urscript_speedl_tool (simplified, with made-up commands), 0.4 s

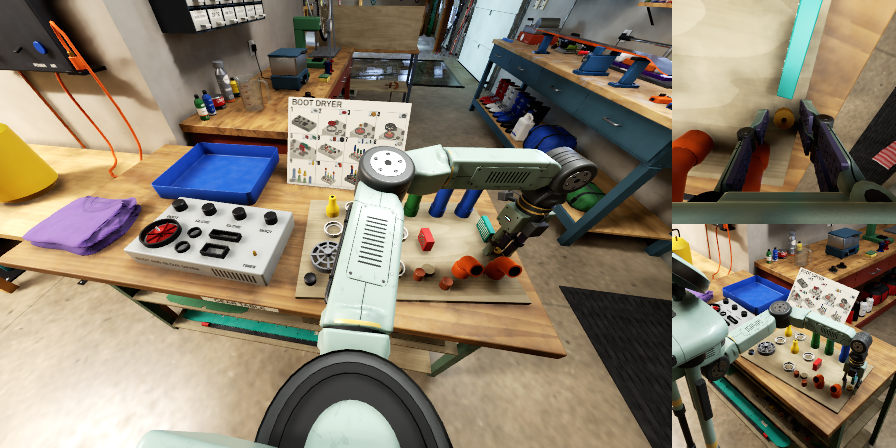R 442 487 378, 0 100 0, 99 0 14, 39. Base. Camera 519, 0 72 69, 100 0 0

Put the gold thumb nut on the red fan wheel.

speedl(in_tool([0.000, 0.000, 0.000, 0.00, 0.00, 0.00]), a=5)
rq_move(211)
set_base([0.000, 0.000, 0.000])
